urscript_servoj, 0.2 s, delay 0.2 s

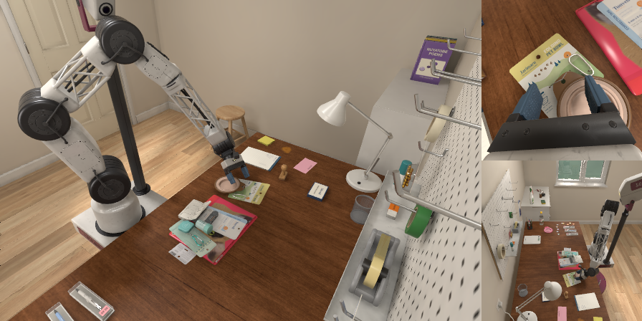R joints -66 -20 66 102 112 -53 139, 369 438 54, 70 -25 -67, -33 -94 1, 73. Camera 961 -424 901, -46 67 -58, 82 57 1
servoj([-1.1486, -0.3430, 1.1538, 1.7845, 1.9534, -0.9198, 2.4231])
rq_move(58)

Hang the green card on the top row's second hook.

servoj([-1.0983, -0.4343, 1.1984, 1.8328, 1.6836, -0.7461, 2.3753])
rq_move(79)
